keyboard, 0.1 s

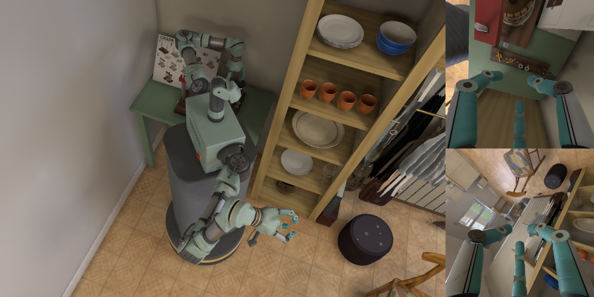R 292 1091 409, 83 56 3, -11 11 99, 30, tips 0 -23 147, 20 11 147, -20 11 147. L 145 1442 1427, -2 100 -1, -45 0 89, 55, tips 0 24 147, 35 -20 147, -37 -21 147. Base. Camera 1713, 5 84 55, 100 -6 0

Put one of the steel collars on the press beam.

L> d8 f26 q2 x15 index -3 2 0 middle 3 2 0
